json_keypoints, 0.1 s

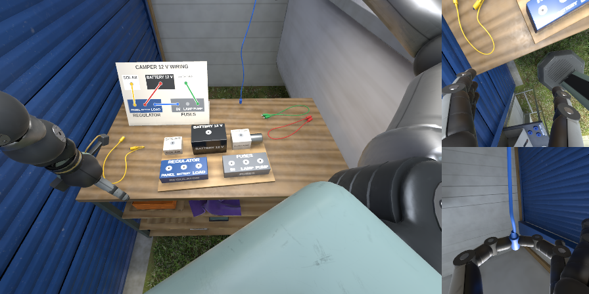R 751 -558 607, 99 -6 -8, 6 100 1, 8, tips 0 -15 128, 23 104 128, 0 11 130, -23 80 145. L 481 130 220, 17 1 -99, -83 -54 -15, 126, tips 0 76 145, 23 -74 147, 0 -74 147, -23 -74 147. Base. Head -31 52. Camera 119 -40 682, 52 -31 -79, -51 -86 0
{"right": {"points": [631.4, -550.9, 616.9, 750.0, -571.6, 606.8, 751.6, -543.5, 607.1], "thumb": [0.0, -14.8, 127.7], "index": [23.0, 103.6, 127.7], "middle": [0.0, 11.1, 130.3], "ring": [-23.0, 79.5, 144.7]}, "left": {"points": [460.5, 129.7, 338.5, 420.1, 91.1, 209.6, 541.5, 169.6, 230.8], "thumb": [0.0, 75.7, 144.9], "index": [23.0, -74.0, 146.6], "middle": [0.0, -74.0, 146.6], "ring": [-23.0, -74.0, 146.6]}, "base": [0.0, 0.0, 0.000], "head": [-0.538, 0.914]}

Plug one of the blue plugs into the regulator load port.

{"right": {"points": [632.7, -528.4, 596.9, 752.3, -537.4, 586.1, 752.5, -517.8, 590.5], "thumb": [0.0, -2.6, 120.8], "index": [23.0, 103.3, 127.5], "middle": [0.0, -9.8, 116.3], "ring": [-23.0, 80.4, 144.5]}, "left": {"points": [460.3, 129.5, 338.5, 420.1, 90.9, 209.6, 541.4, 169.4, 230.9]}, "base": [0.0, -0.1, 0.000], "head": [-0.541, 0.914]}
